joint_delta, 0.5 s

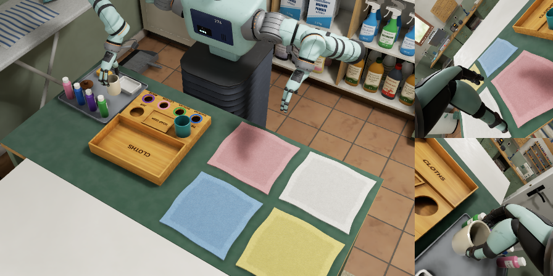R joints 101 86 -88 130 -139 75 -124, 487 -232 137, -1 0 -100, 100 1 -1, 47, tips 13 6 105, 18 67 105, 3 66 105. L joints -24 78 67 127 123 -105 56, 343 444 236, 0 0 -100, -100 0 0, 81, tips 13 10 103, 18 -89 104, 3 -89 105. Torso joints 192. Base. Camera 1465 830 1333, -56 -36 -74, -52 85 -2

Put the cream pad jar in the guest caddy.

R537303507442447608581485t501520498i500487498m500492498 L500499501501501500500500
